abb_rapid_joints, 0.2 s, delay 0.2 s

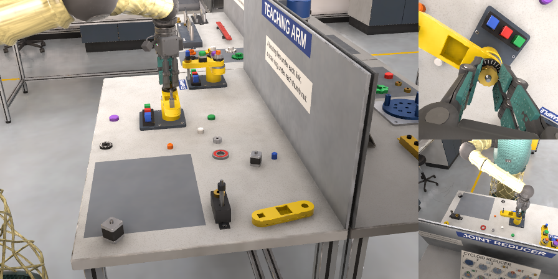R joints 107 7 70 88 -71 -74 -122, 722 192 141, -1 0 -100, -29 96 0, 28. Torso joints 660. Base. Camera 699 -1199 652, 9 88 -47, 99 -12 -2
MoveAbsJ [106.8,6.7,70.1,87.5,-71.4,-73.6,-121.6], vmax, fine, tool0;
g_MoveTo 28.3;
Set_torso [660.0];
Set_base [0.0,0.0,0.0];

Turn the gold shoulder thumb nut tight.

MoveAbsJ [110.3,5.5,65.5,87.6,-67.1,-69.6,-74.7], vmax, fine, tool0;
g_MoveTo 20.5;
Set_base [0.2,0.0,0.0];
